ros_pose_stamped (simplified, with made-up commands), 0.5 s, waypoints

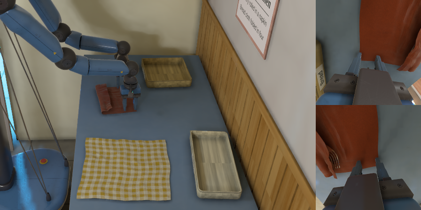R 585 -62 18, -1 0 -100, 99 16 -1, 42. L 554 148 18, 0 0 -100, -99 -16 0, 42. Base. Camera 493 -1739 1201, 11 81 -57, 99 -10 6
right_pose: {position: {x: 0.5849, y: -0.0617, z: 0.0175}, orientation: {x: -0.650, y: -0.760, z: 0.001, w: 0.003}}
right_gripper: {position: 0.0421}
left_pose: {position: {x: 0.5536, y: 0.1476, z: 0.0177}, orientation: {x: 0.761, y: -0.649, z: 0.000, w: 0.001}}
left_gripper: {position: 0.0420}
base: {forward: 0.0000, left: 0.0000, turn_left: 0.000}

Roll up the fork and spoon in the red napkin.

right_pose: {position: {x: 0.5852, y: -0.0619, z: 0.0123}, orientation: {x: -0.645, y: -0.764, z: 0.000, w: 0.003}}
left_pose: {position: {x: 0.5529, y: 0.1481, z: 0.0123}, orientation: {x: 0.763, y: -0.646, z: -0.001, w: 0.001}}
base: {forward: -0.0001, left: 0.0001, turn_left: 0.000}
